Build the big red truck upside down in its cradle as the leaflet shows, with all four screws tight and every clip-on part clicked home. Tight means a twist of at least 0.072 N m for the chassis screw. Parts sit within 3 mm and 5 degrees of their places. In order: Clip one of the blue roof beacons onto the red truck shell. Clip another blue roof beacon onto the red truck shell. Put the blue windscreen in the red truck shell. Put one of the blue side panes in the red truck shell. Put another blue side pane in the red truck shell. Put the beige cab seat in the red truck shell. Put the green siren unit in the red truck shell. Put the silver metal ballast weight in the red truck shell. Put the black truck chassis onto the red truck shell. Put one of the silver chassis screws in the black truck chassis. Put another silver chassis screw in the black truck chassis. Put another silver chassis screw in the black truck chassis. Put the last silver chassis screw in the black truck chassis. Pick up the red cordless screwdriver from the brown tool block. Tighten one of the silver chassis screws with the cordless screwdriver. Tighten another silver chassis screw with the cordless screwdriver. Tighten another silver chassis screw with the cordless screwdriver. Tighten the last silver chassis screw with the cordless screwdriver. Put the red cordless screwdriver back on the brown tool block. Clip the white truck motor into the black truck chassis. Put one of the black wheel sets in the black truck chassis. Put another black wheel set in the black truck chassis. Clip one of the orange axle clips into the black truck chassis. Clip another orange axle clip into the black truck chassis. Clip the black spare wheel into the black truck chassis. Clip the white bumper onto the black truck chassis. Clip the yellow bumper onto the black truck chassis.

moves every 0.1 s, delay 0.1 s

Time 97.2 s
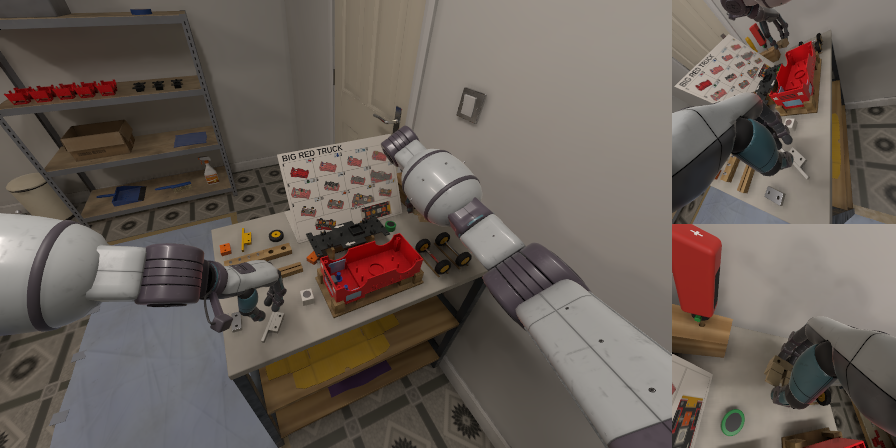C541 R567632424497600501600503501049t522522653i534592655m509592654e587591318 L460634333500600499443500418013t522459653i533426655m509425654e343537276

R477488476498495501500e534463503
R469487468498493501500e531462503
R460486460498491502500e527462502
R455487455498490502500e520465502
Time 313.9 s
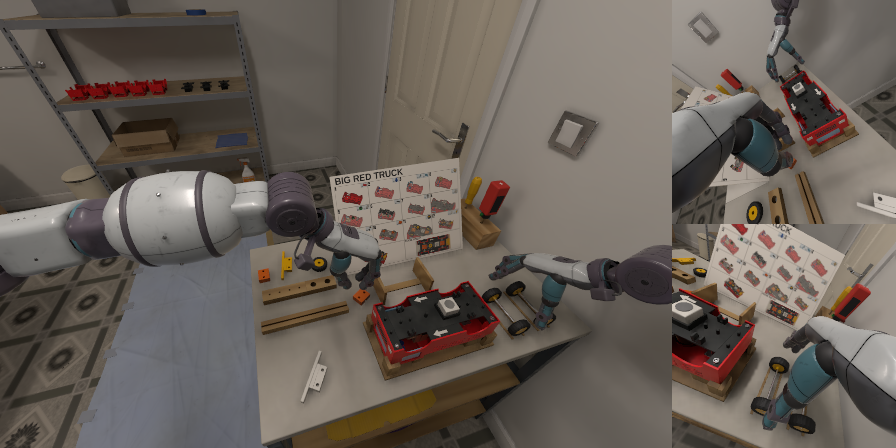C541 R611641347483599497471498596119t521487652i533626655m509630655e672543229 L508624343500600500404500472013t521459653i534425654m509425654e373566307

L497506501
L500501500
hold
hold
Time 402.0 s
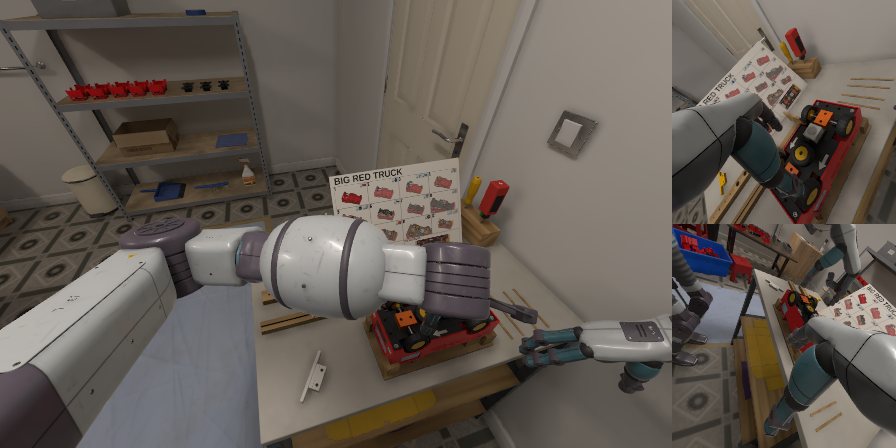C541 R614635301500600500406500535119t518481650i531640650m506644653e671544195 L546620330498600506462504408065t522501653i522387655m508445593e421580327

L478501491499534499500t500489500i500507500e441485487
L479500491499535499500t500490500i500510500
L478503491498535499500t500501500i500499500
L478503492498534499500t500496500i500503500m500500499
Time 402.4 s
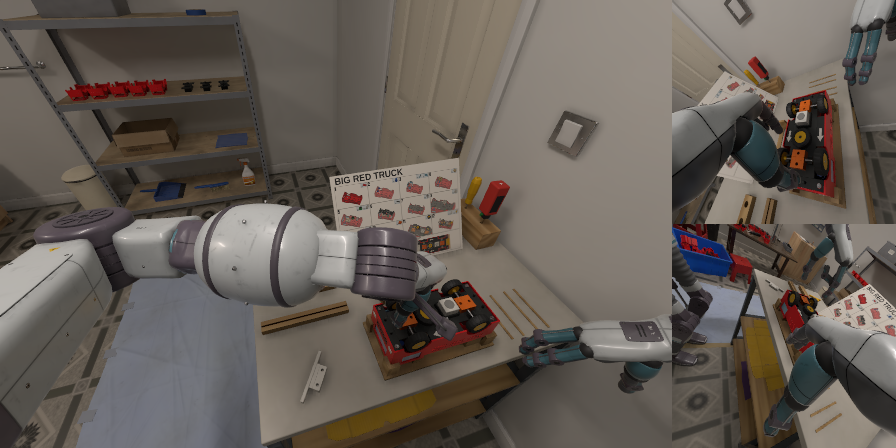C541 R614635301500600500406500535119t518481650i531640650m506643653e671544195 L537620326500600506422503438047t521488653i522395655m508445593e399574321

L477505492498534500500t500501500i500500499m501500500
L478506492498534500500t500497500m500500501
L479506493498534500500t500496500i500503500m500500501e475476492
L479506493498534500500t500497500i500504500m499500500
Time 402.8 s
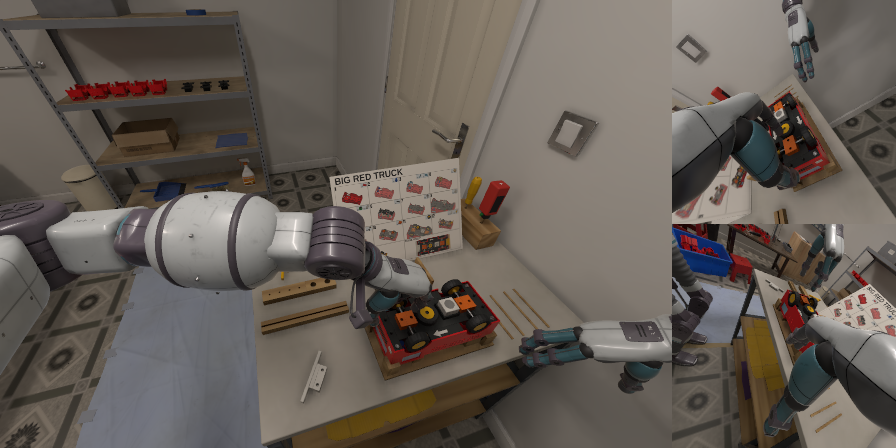C541 R614635301500600500406500535119t518481650i531640650m506644653e671544195 L528622322502600504402503482047t522488654i521396654m509446593e385565316

L479506493498534500500t500490499i501511500m500500496
L479508492498534501500t500499500i500502500m500500499
L478509492498534501500t500496500i500504500
L479510492498534501500t500503500i499496500m500500502
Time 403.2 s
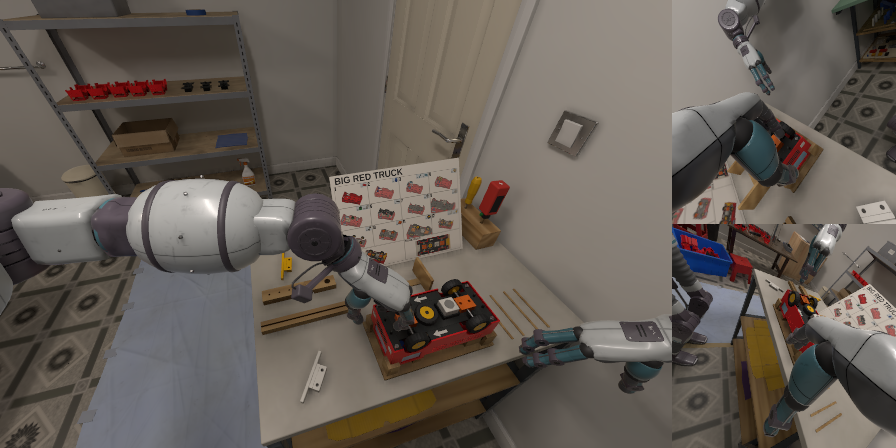C541 R614635301500600500406500535119t518481650i531640650m506644653e671544195 L519625319503600503405502530037t522482653i522402655m508446591e382562315

L479511492499534502500
L479511492499535502500
L479511492499535502500i500499500e514504508
L480513491499534502500e515502509
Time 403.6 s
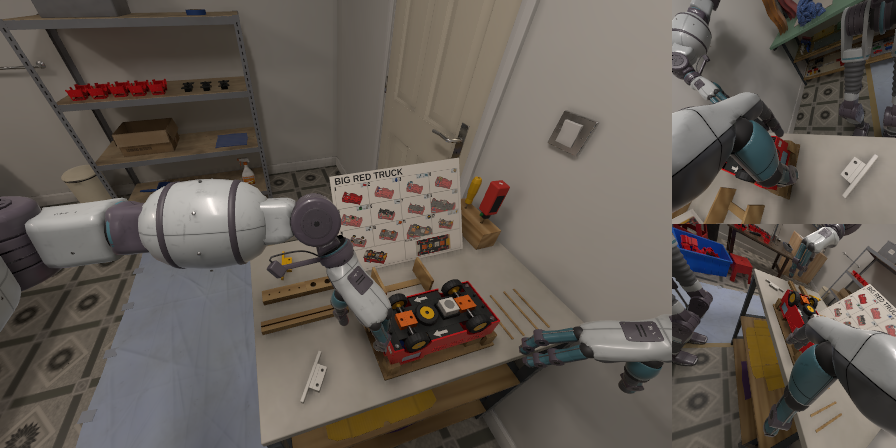C541 R614635301500600500406500535119t518481650i531640650m506643653e671544195 L510629316504600500431502572041t521484653i521400654m508445593e384566316

L479514491500534503500e517502509
L479516491500534503500e518503509
L479518492500534503500e518503509
L480520492500534503500e518503509
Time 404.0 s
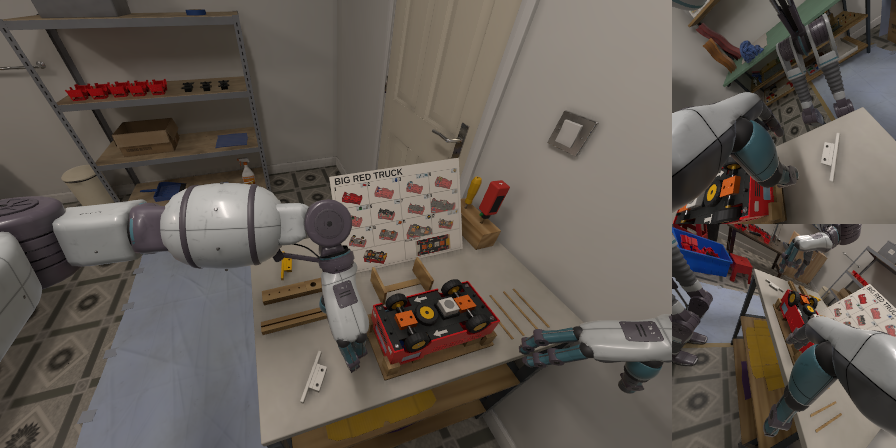C541 R614635301500600500406500535119t518481650i531640650m506644653e671544195 L501635312502600500472501596041t522484653i521400654m508445593e390567319

L480523492500534502500e517504508
L481526492500532502500e516506507
L485526493500525502500e513507505
L490523496501517502500
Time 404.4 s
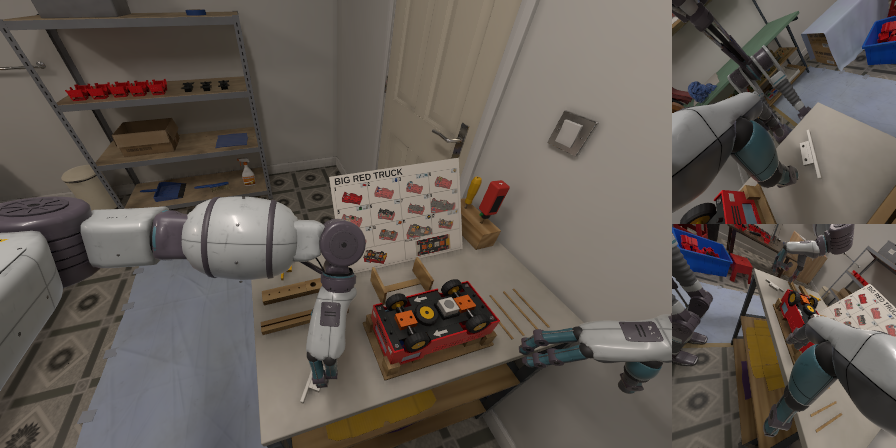C541 R614635301500600500406500535119t518481650i531640650m506644653e671544195 L493644309501600499518501598041t522484653i521400654m508445593e395570321

L494518498501510502500
L497514498
L498510499500502501500
L499508500
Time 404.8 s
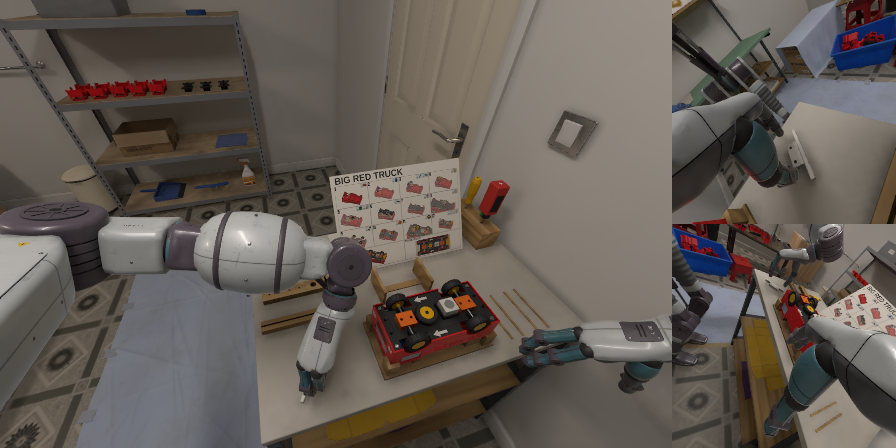C541 R614635301500600500406500535119t518481650i531640650m506644653e671544195 L491652308500600500530500595041t522484653i521400654m508445593e397572321

L500505500
L500504500
L500502500
hold
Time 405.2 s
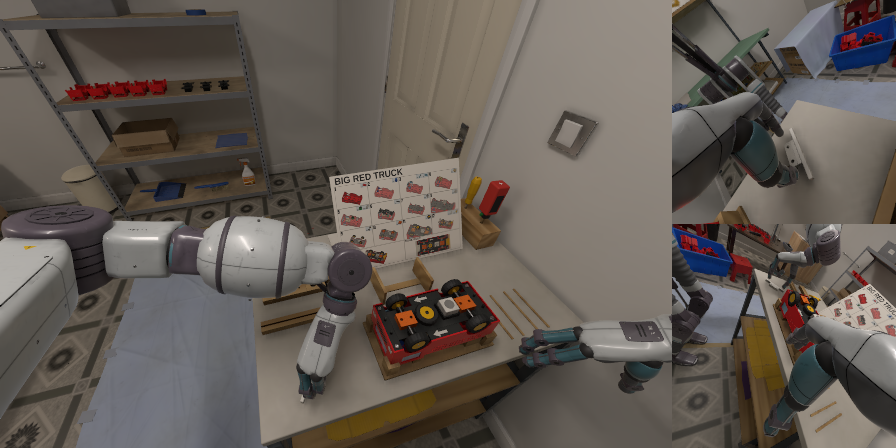C541 R614635301500600500406500535119t518481650i531640650m506644653e671544195 L491654308499600500531501595041t522484653i521400654m508445593e398573321

hold
L500501500
L500503500
L500505500500500499500
L500505499
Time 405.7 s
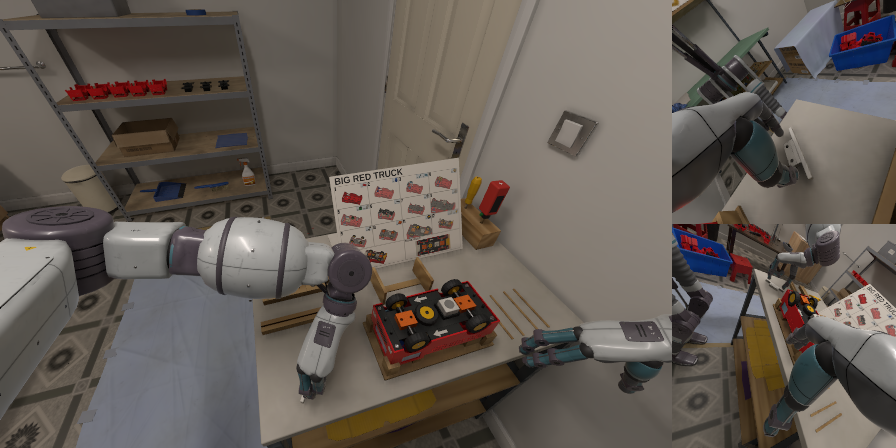C541 R614635301500600500406500535119t518481650i531640650m506644653e671544195 L491655308499600500531501595041t522484653i521400654m508445593e398574321

L500505499
L500505499500499500500
L499505500
L499505500
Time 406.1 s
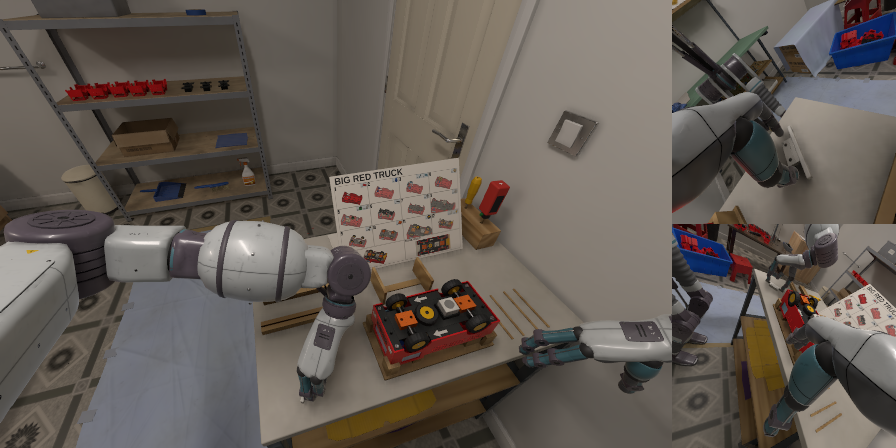C541 R614635301500600500406500535119t518481650i531640650m506643653e671544195 L491657307500600500530500595041t522484653i521400654m508445593e397575320

L500505500
L500506500500500499500
L500505500
L500504500
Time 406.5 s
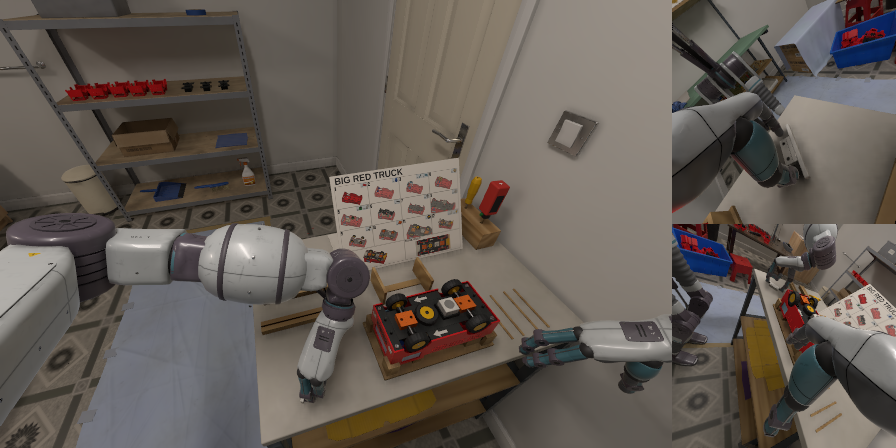C541 R614635301500600500406500535119t518481650i531640650m506643653e671544195 L491659307501600499530500595041t522484653i521400654m508445593e397576319

L500504500
L500504500
L500500500
hold
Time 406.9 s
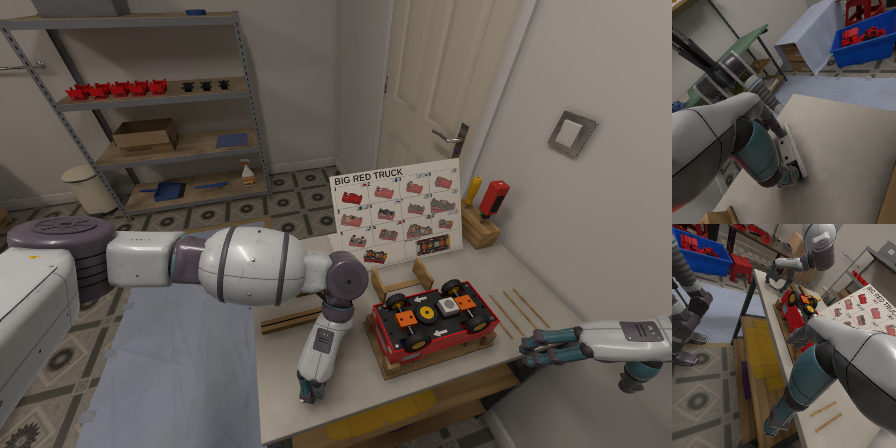C541 R614635301500600500406500535119t518481650i531640650m506644653e671544195 L491660307501600499530500595041t522484653i521400654m508445593e397577319

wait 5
L500501500
L500502500
L500503500
L500504500
L500504500500500500500
hold
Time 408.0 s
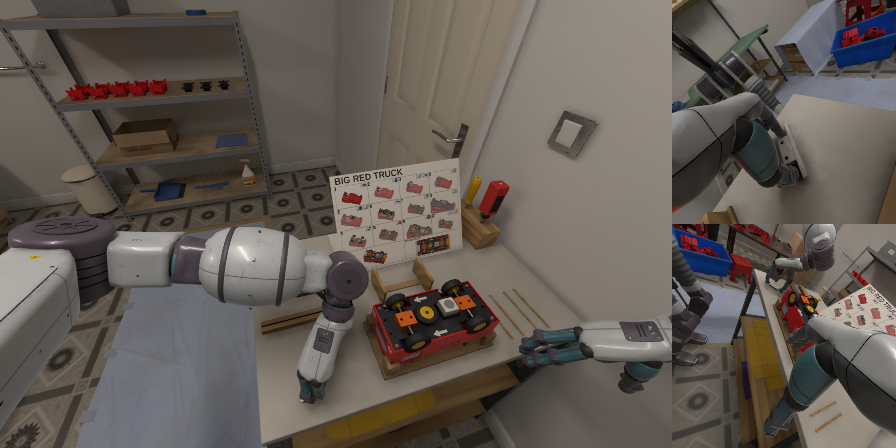C541 R614635301500600500406500535119t518481650i531640650m506644653e671544195 L491660307501600499530501595041t522484653i521400654m508445593e398577320

L500503500
hold
Li501500501
hold
Li501501501
L500504500500500500500t500496500i500504500
L499504501499500500500t500495500i500505499
L499504501499500500500
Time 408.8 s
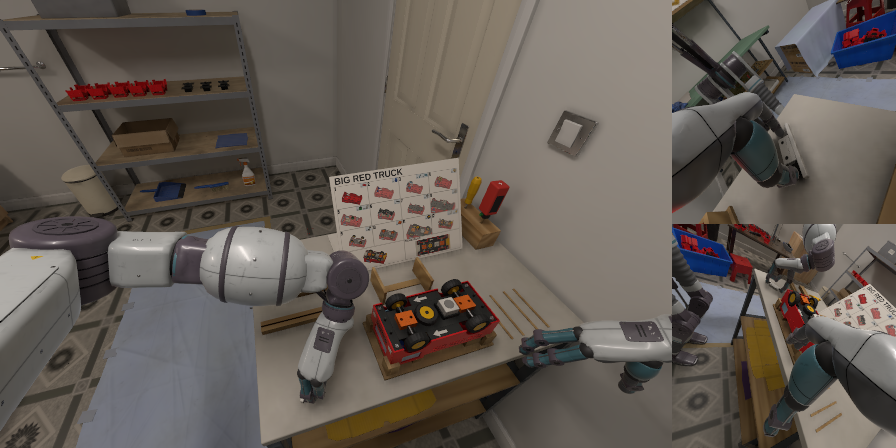C541 R614635301500600500406500535119t518481650i531640650m506644653e671544195 L491660307500600498530502595040t522484653i522401655m508445593e398577320

Lt500495500i500505500
L500504499i500504500
Lt501495500
Li500505500
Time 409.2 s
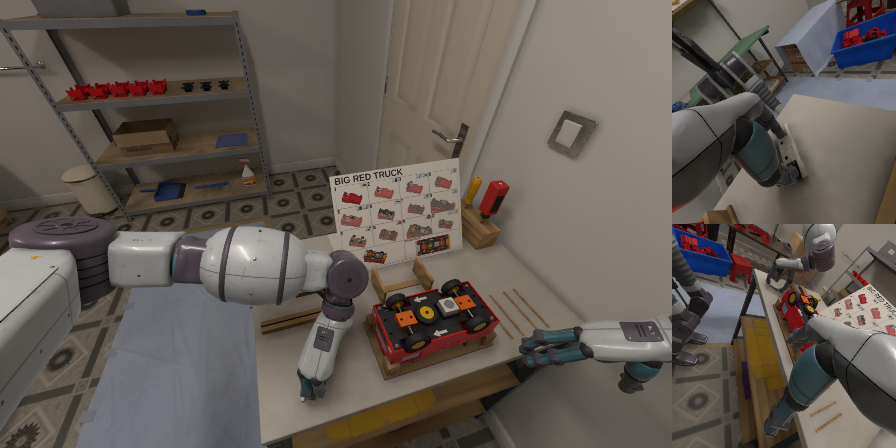C541 R614635301500600500406500535119t518481650i531640650m506644653e671544195 L491660308501600498530502595036t521483653i522406655m508445593e398577320

hold
Lt500495500i500504500
Lt500495500i500505500
hold
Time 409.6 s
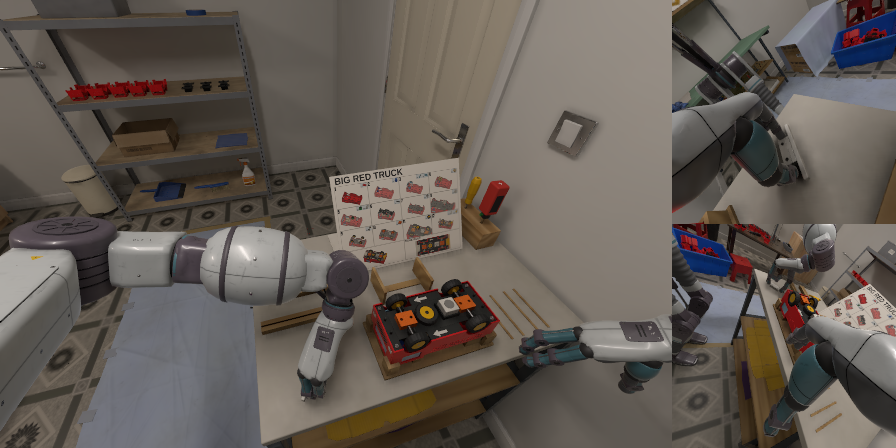C541 R614635301500600500406500535119t518481650i531640650m506643653e671544195 L491660308501600498530502595034t521482653i522409655m508446593e398577320

Lt500494500i500505500
Lt500499500i501506500
Lt500496500i500504500
Lt501491499i501508498m500500498
L500504500t501485498i502513497m500501496
Lt501483498i502514497
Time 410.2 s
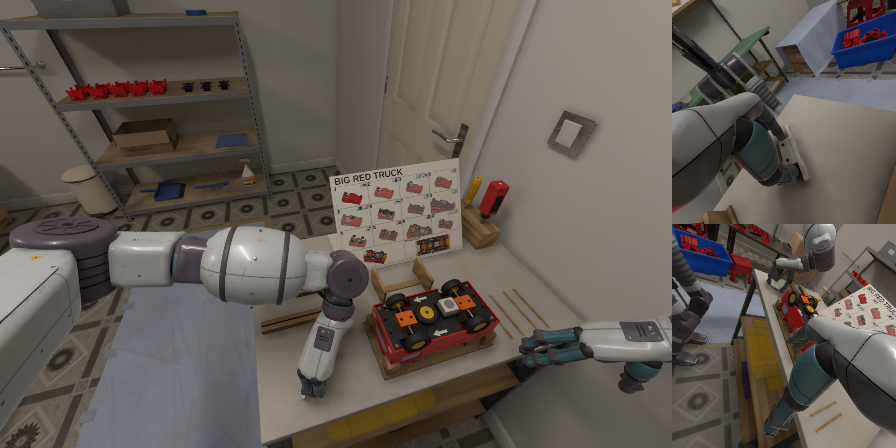C541 R614635301500600500406500535119t518481650i531640650m506644653e671544195 L491660308500600498530502595031t521481653i522413654m508446591e398577320

Lm500500496
L499503499m500500496
Lm500500496
Lm500500496
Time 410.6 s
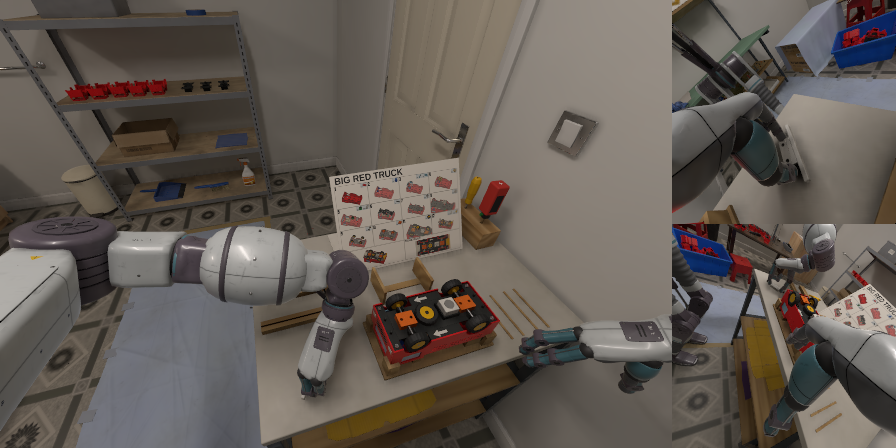C541 R614635301500600500406500535119t518481650i531640650m506644653e671544195 L491660308501600498530502595030t521480653i522413654m509446586e397577319

hold
Lm500500496
hold
Lt502483498m500500497
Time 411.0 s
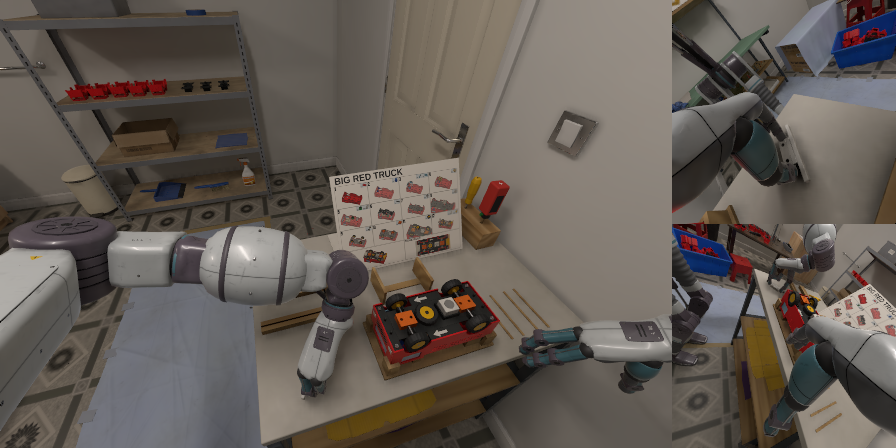C541 R614635301500600500406500535119t518481650i531640650m506643653e671544195 L491660308501600498530502595030t521480653i522413654m509446581e397577319

Lm500499498
L500503499e503494504
Le506482509
Le509474512
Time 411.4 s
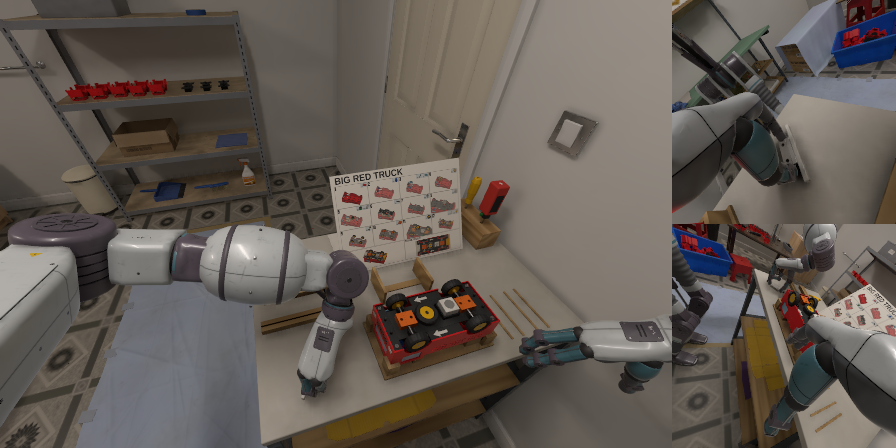C541 R614634301500600500406500535119t518481650i531640650m506643653e671544195 L491660308501600498530501595031t521480653i522413654m509445579e398573321

Le510472512
Le511473511
L500503499e513472511
Le514471511
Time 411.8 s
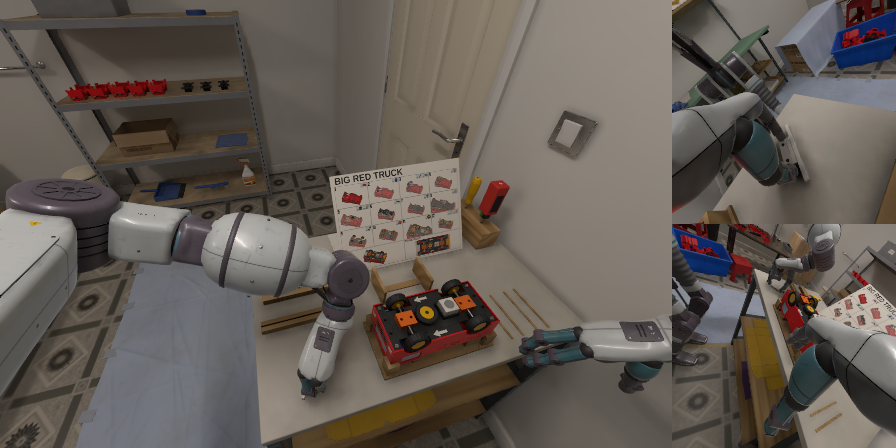C541 R614635301500600500406500535119t518481650i531640650m506644653e671544195 L491660308500600498530501595031t521480653i522413654m509445579e402561326

Le515471510
Le512480507
hold
hold
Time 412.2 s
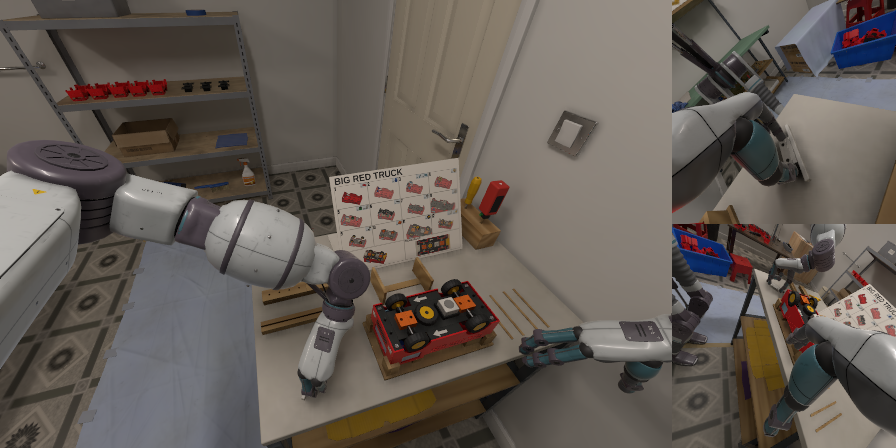C541 R614635301500600500406500535119t518481650i531640650m506643653e671544195 L490660308500600498530501595030t522480653i522413655m509445579e406552329

hold
L500493499498500500500
L501483500
L506471503499497500500e498483500
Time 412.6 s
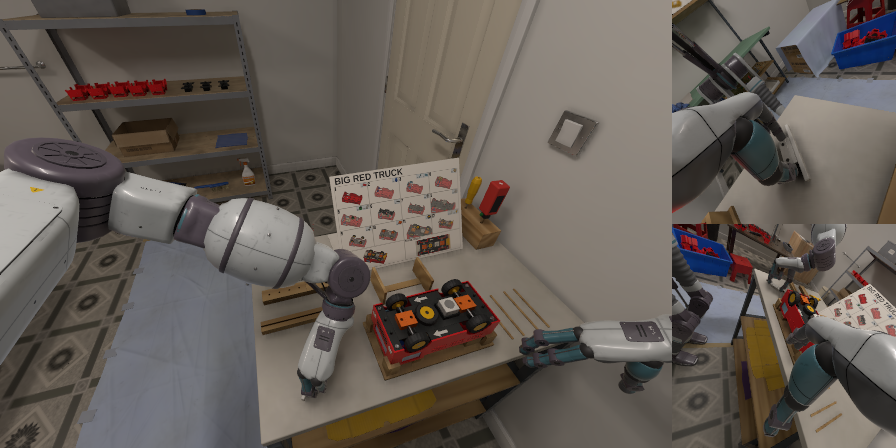C541 R614635301500600500406500535119t518481650i531640650m506643653e671544195 L491656307500600497530503595030t522480653i522413655m509445579e406551329

L513463505499494500500e501478502
L526457511500489500500e506478503
L537457516500484501500e513483505
L547457521500480501500e519483506
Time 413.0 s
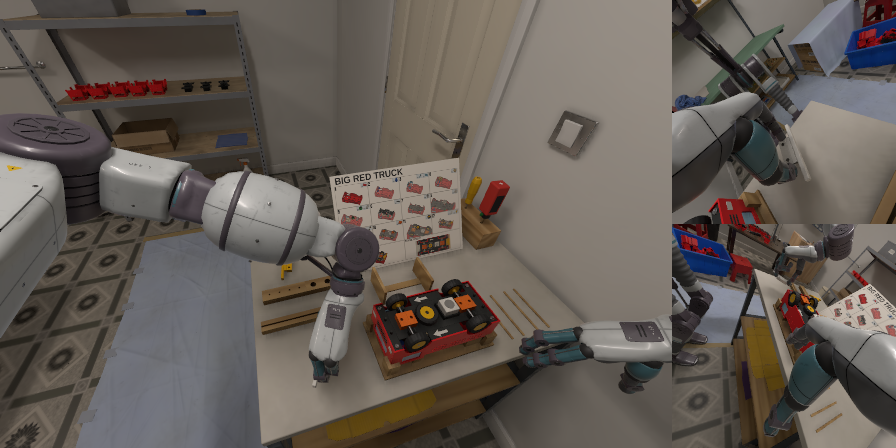C541 R614635302500600500406500535119t518481650i531640650m506644653e671544195 L501640312500600498515502599030t522479653i522413655m509445579e408542330

L550463521499479500500e522487507
L550468522500479499500e522489506
L546475520500480500500e522492506
L538484517500483500500e517496504
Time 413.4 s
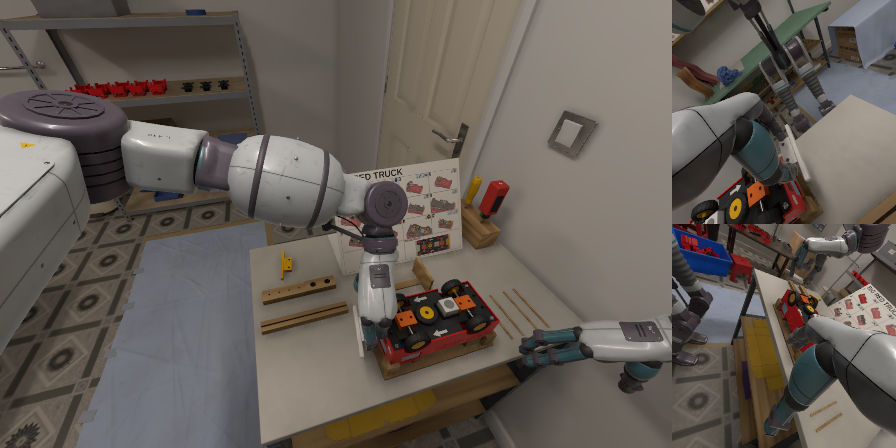C541 R614635301500600500406500535119t518481650i531640650m506644653e671544195 L521626321500600498485502599030t522479653i522413655m509445579e418536333

L529495512500487499500e514501503
L517506507
L506512503501497499500
L501513501
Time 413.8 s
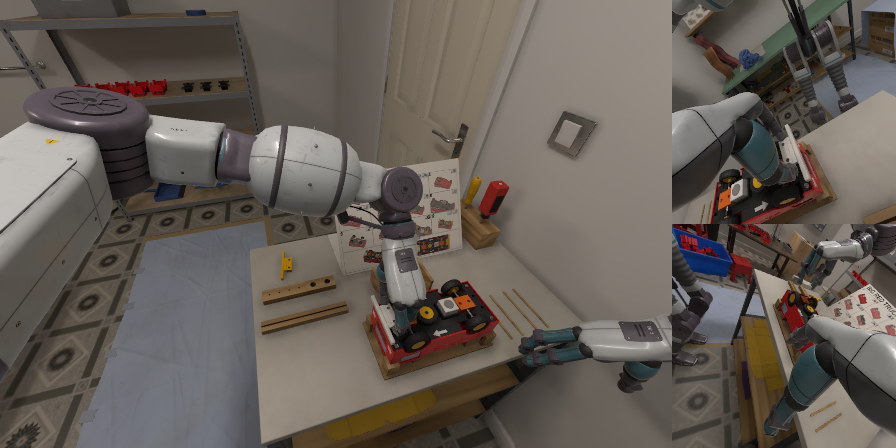C541 R614635301500600500406500535119t518481650i531640650m506643653e671544195 L529627325500600498473502596030t522479653i522413655m509445579e423538334

L500509500
L500507499
L500505500
hold
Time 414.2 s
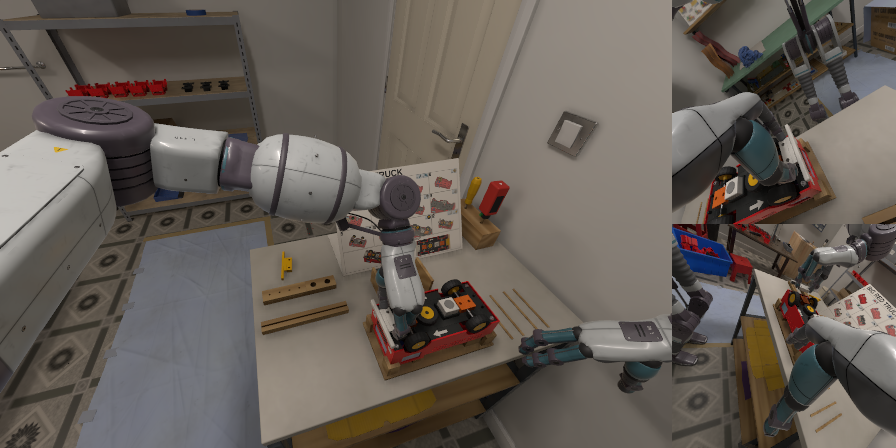C541 R614635301500600500406500535119t518481650i531640650m506644653e671544195 L529630325500600498473502596030t522479653i522413655m509445579e423540334

hold
hold
L499503501500500501500
L499507502500500503500
L500508502e508499502
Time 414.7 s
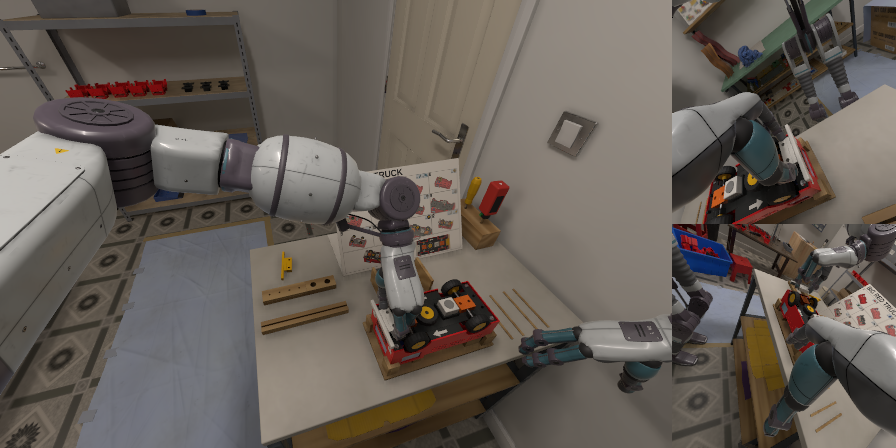C541 R614635301500600500406500535119t518481650i531640650m506644653e671544195 L529631325499600498473502596030t522479653i522413655m509445579e424541334

L501507501
hold
hold
L499500500
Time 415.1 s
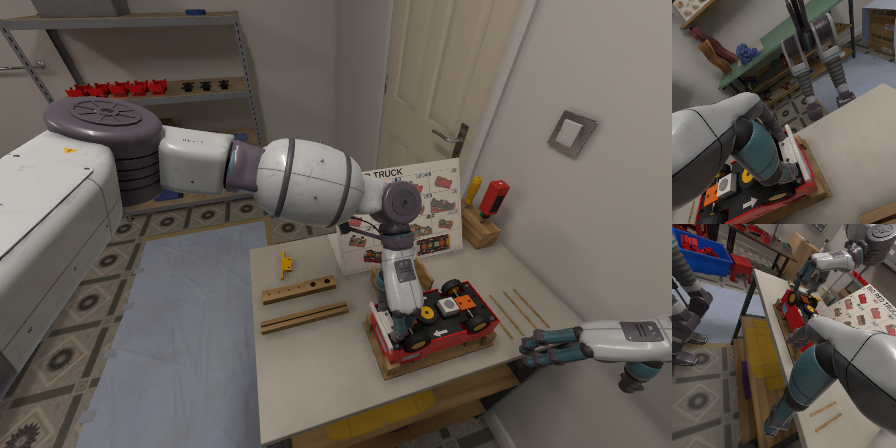C541 R614635301500600500406500535119t518481650i531640650m506643653e671544195 L529633325498600498473501596030t522479653i522413655m509445579e425540334

hold
hold
L500502500
L500505500
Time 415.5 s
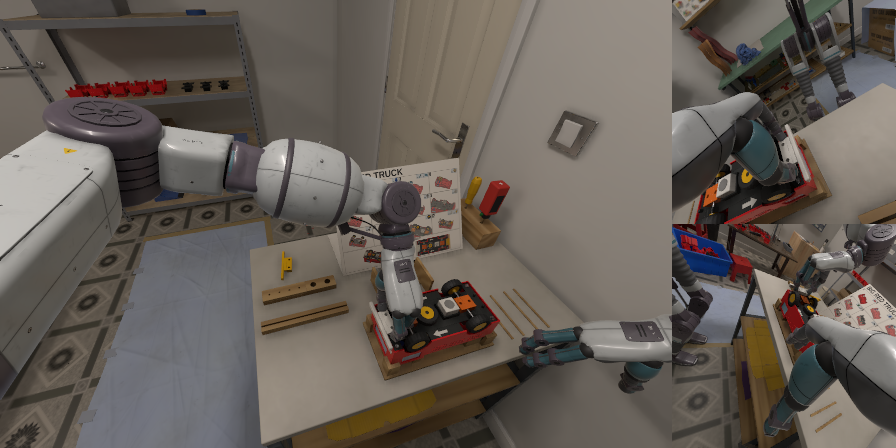C541 R614635301500600500406500535119t518481650i531640650m506644653e671544195 L529633325498600498473501596030t522479653i522413655m509445579e425540334

L500506500
L500506500
L500498500
hold
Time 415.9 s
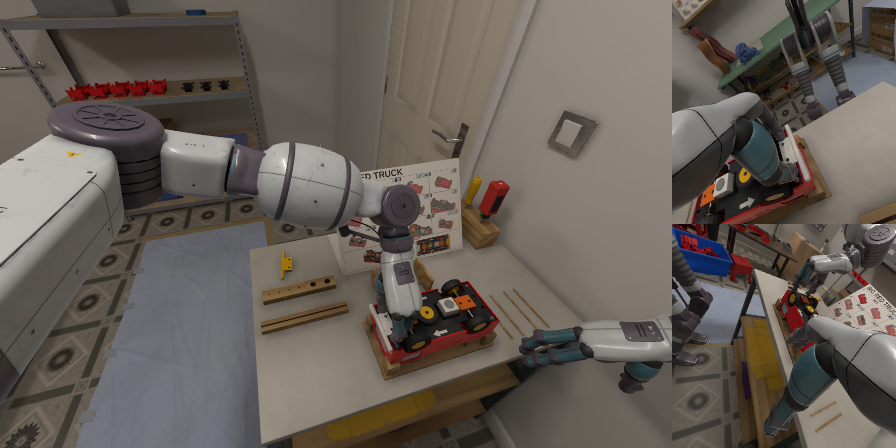C541 R614635301500600500406500535119t518481650i531640650m506644653e671544195 L529635325498600498473501596030t522479653i522412655m509445579e425542334

hold
hold
hold
hold
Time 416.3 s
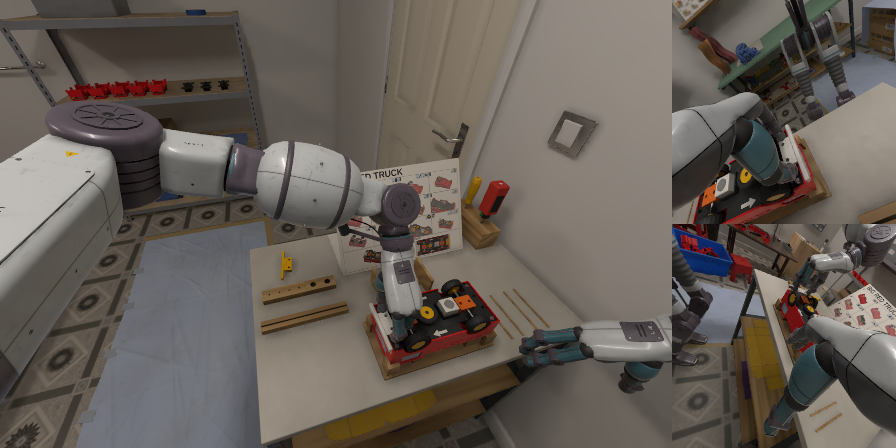C541 R614635301500600500406500535119t518481650i531640650m506644653e671544195 L529634325498600498473501596030t522479653i522412655m509445579e425541334

L500501501
L500503500
L500504500
L500505500
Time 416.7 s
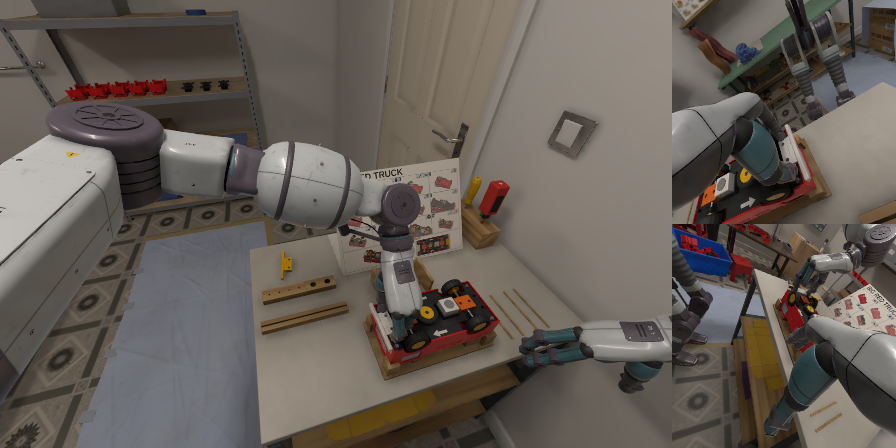C541 R614635301500600500406500535119t518481650i531640650m506644653e671544195 L529634325498600498473501596030t522479653i522412655m509445579e425542334

L500505500
L500505500
L500505500
hold
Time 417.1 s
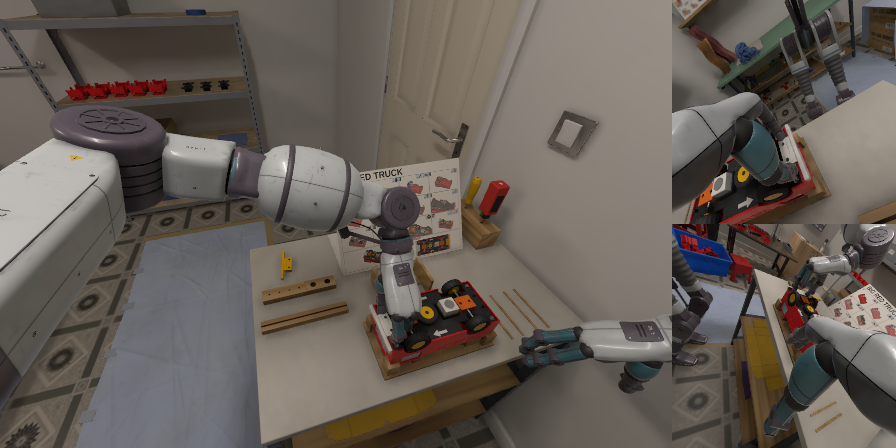C541 R614635301500600500406500535119t518481650i531640650m506644653e671544195 L529636325498600498473501596030t522479653i522412655m509445579e425543335

hold
hold
L500500501
Lt500485497i502514497m500499499
hold
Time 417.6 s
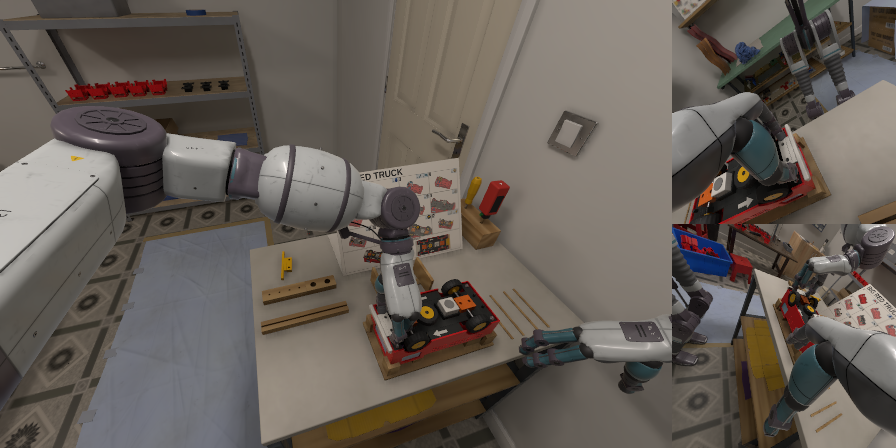C541 R614635301500600500406500535119t518481650i531640650m506644653e671544195 L529635325498600498473501596030t522479653i522412655m509445579e425543334

L500501500
hold
Lt500490499i501510498
Lt500497500i500503500
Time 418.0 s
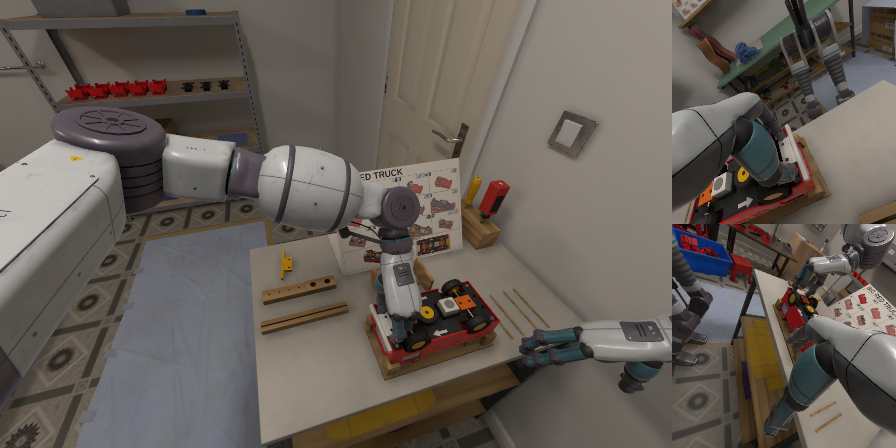C541 R614635301500600500406500535119t518481650i531640650m506644653e671544195 L529635325498600498473501596031t521479653i522412655m509444579e425543334

Lt501500500i500499500
Lt500501500
Li500499500
Lt500501500i500499500
Lt500504500i500497500
Lt500506500i499496500
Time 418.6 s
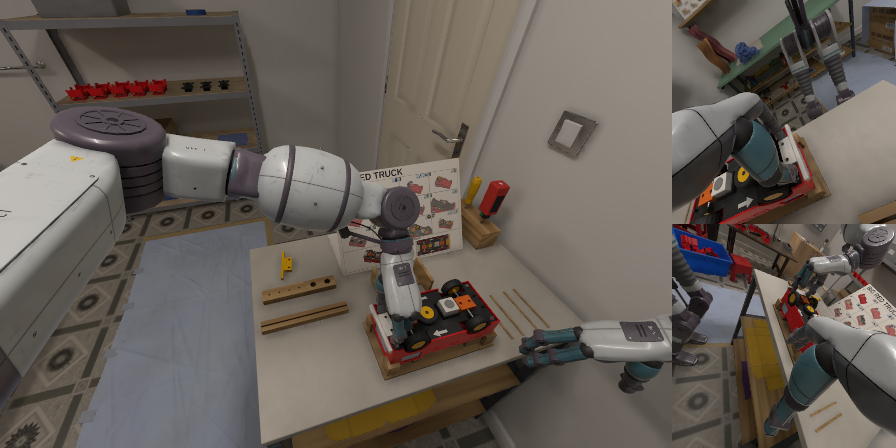C541 R614635301500600500406500535119t518481650i531640650m506644653e671544195 L529635325498600498473501596034t521481653i522409655m509444579e425543334

hold
Lt500507500i499496500
Lt500507500
Lt500508500i500495500
Lt500508500
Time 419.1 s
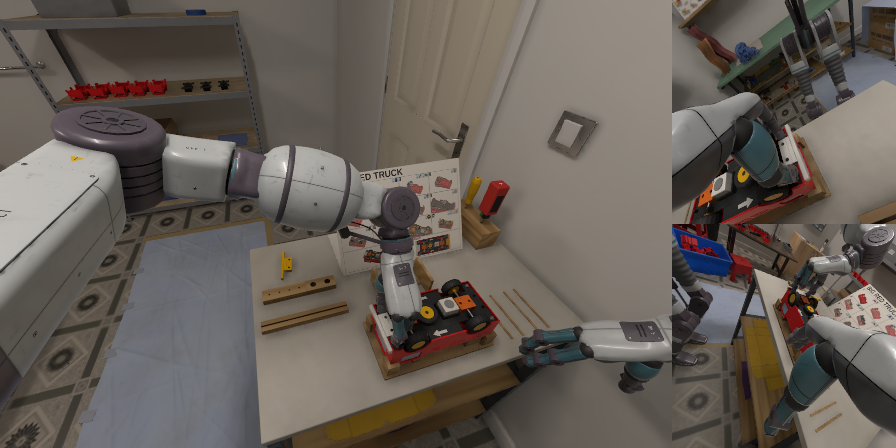C541 R614635301500600500406500535119t518481650i531640650m506644653e671544195 L529635325498600498473501596034t521481653i522408655m509444579e425543335

Lt500509500
Li499494500
Lt500510500
Lt499510500
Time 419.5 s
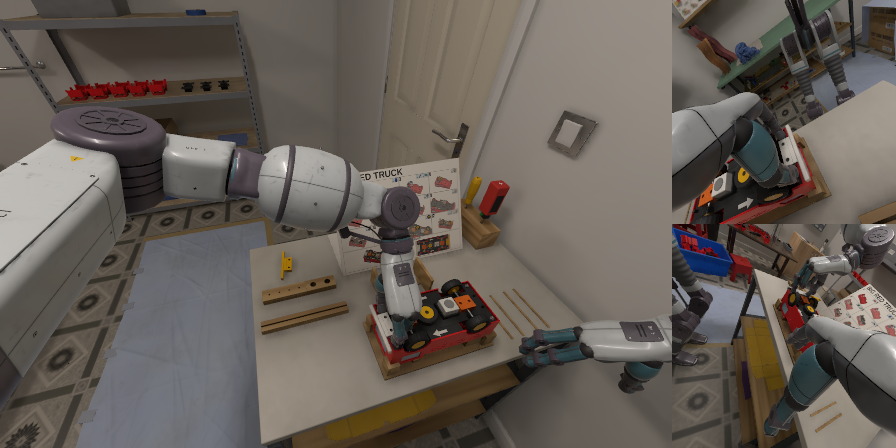C541 R614635301500600500406500535119t518481650i531640650m506644653e671544195 L529635325498600498473501596035t522482652i522408654m509444579e425543335

Li498493500
L500501501t499511500
L500499501
L500496501t499512500i499493501
L500493501i499493501
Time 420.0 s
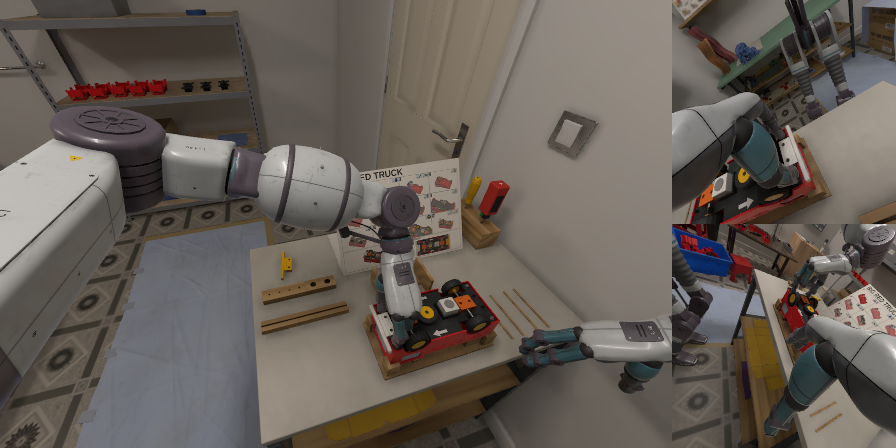C541 R614635301500600500406500535119t518481650i531640650m506643653e671544195 L529635325498600498473501596045t521489653i521403654m509444579e425543334

L500491501t500498500i500499500m500501505
L499493504t501491501i501502500m500500507
L499497506t501489501m500500507
Lt500492500i500502500m500500507
